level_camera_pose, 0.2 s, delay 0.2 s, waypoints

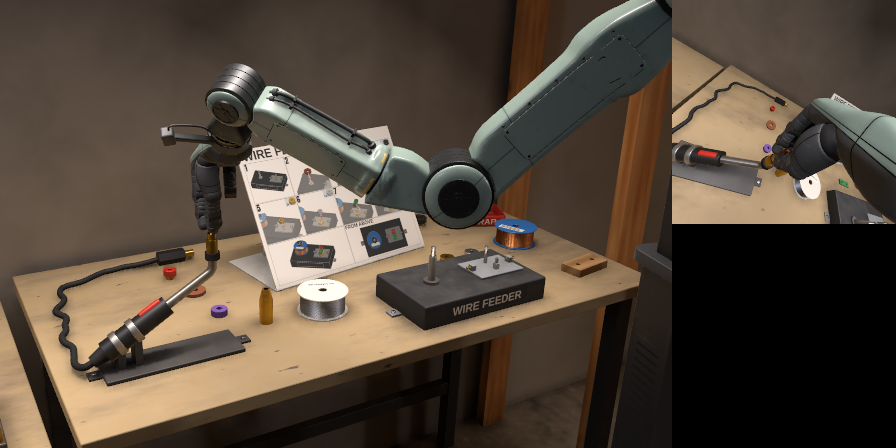R -199 437 1185, -1 100 -1, -33 0 94, 0, tips 19 44 148, 31 61 150, 8 62 149, -13 52 68. Base. Camera 675, 1 35 94, 100 -2 0
R450609546499600499467500594000t500500500i500500500m500500500r500500500 B500500500

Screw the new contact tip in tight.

R450609546500600500525500597000t503511497i499495498m500497498r500499500 B501500500
